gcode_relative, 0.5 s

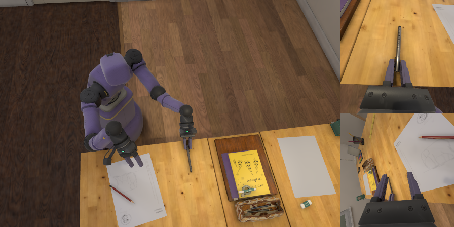R 523 -293 156, 74 -20 -64, -66 -36 -66, 44. L 640 -51 14, 57 -61 -55, -73 -68 0, 13. Camera 729 -443 1140, -21 39 -90, 80 60 7

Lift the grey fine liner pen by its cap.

T2 G91 G1 X-0.5 Y-1.4 Z11.5 A0.2 B-0.3 C-0.3 S0.0
